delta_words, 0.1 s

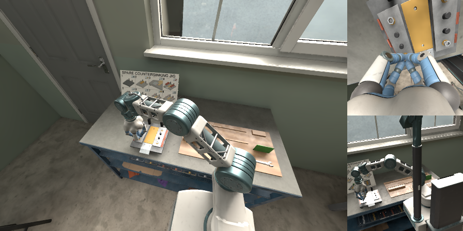R -213 648 426, 1 100 0, 20 0 -98, 6, tips 0 -12 158, 13 0 158, 0 13 158, -13 0 158. Base. Camera 728, 0 74 67, 100 0 0

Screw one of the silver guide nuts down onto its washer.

R right 1 down 4 ccw 4 close 1t500500500i499500500m500499500r501500500 B500500500
